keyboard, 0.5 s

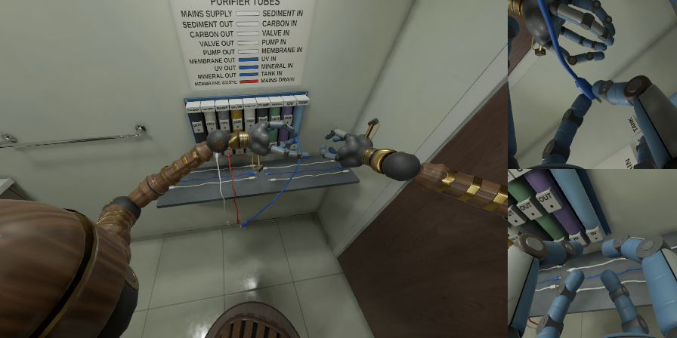R 326 425 594, -29 36 89, 44 87 -21, 40, tips 0 -30 179, 30 0 179, 0 30 179, -29 0 179. L 149 372 558, 97 9 21, -8 100 -4, 7, tips 0 14 178, 116 0 177, 1 -13 177, -124 0 174. Base. Head 15 44. Camera 1587, 0 70 72, 100 0 0

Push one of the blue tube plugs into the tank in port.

R> a19 r23 s35 k2 q2 j7 L> d10 r7 w2 i10 e4 l17 x7 middle -1 -1 1
